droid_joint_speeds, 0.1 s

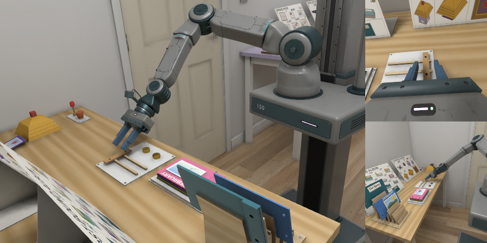R joints -107 -73 -124 106 5 -12 103, 653 -227 51, 81 14 -57, 17 -99 0, 40. Torso joints 542. Base. Camera 939 646 515, -47 -78 -41, -83 55 -9

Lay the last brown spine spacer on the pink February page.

[-0.03, -0.04, -0.01, -0.05, -0.01, -0.01, -0.02, 0.75, 0.000, 0.000, 0.000, 0.00]
